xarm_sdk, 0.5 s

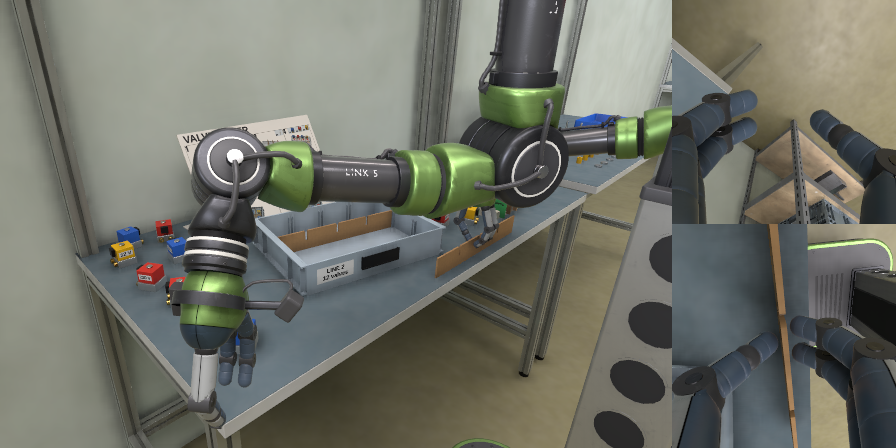R 294 -178 46, -10 0 -99, -99 0 10, 9, tips 0 -13 146, 12 13 147, -12 13 147. L 172 566 152, 0 0 -100, -64 76 0, 40, tips 0 29 145, 12 -28 146, -12 -28 146. Base. Camera -169 730 512, 66 -63 -41, -69 -72 1
right.set_servo_cartesian([294.5, -177.6, 45.6, 174.1, 0.0, -89.9])
right.set_gripper_position(63)
right.move_thumb(0.0, -13.3, 146.0)
right.move_index(11.5, 13.3, 146.8)
right.move_middle(-11.5, 13.0, 146.7)
left.set_servo_cartesian([171.6, 566.5, 151.6, 180.0, 0.1, -139.9])
left.set_gripper_position(267)
left.move_thumb(0.0, 28.8, 145.1)
left.move_index(11.5, -28.0, 146.5)
left.move_middle(-11.5, -28.0, 146.5)
base.move(0.0, 0.0, 0.0)

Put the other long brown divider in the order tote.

right.set_gripper_position(2)
right.move_thumb(0.0, -4.7, 144.8)
right.move_index(11.5, 4.5, 146.0)
right.move_middle(-11.5, 4.3, 146.1)
left.set_servo_cartesian([171.4, 566.3, 151.7, 180.0, 0.1, -139.9])
left.set_gripper_position(268)
left.move_index(11.5, -28.3, 146.5)
left.move_middle(-11.5, -28.3, 146.5)
base.move(0.1, -0.1, 0.0)
